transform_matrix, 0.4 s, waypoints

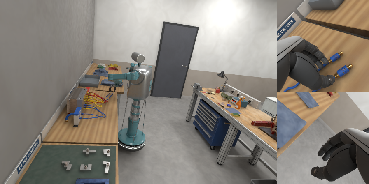R 275 -504 238, 0 0 -100, 35 -94 0, 28, tips 15 25 125, 21 69 125, 4 68 125. L 404 -60 62, 2 -10 -99, -100 -3 -2, 28, tips 15 -25 124, 21 -69 125, 4 -69 125. Base. Camera -359 2105 989, 16 -92 -36, -97 -22 14
right matrix: 0.938 0.346 -0.004 0.275 0.346 -0.938 0.001 -0.504 -0.004 -0.002 -1.000 0.238; gripper: 0.028; thumb: 0.015 0.025 0.125; index: 0.021 0.069 0.125; middle: 0.004 0.068 0.125
left matrix: 0.032 -0.999 0.024 0.404 -0.994 -0.034 -0.102 -0.060 0.103 -0.020 -0.994 0.062; gripper: 0.028; thumb: 0.015 -0.025 0.124; index: 0.021 -0.069 0.125; middle: 0.004 -0.069 0.125
base: 0.000 0.000 0.000

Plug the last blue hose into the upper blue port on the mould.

right middle: 0.004 0.069 0.125
left matrix: 0.024 -0.999 0.021 0.407 -0.994 -0.026 -0.103 -0.072 0.103 -0.019 -0.994 0.014
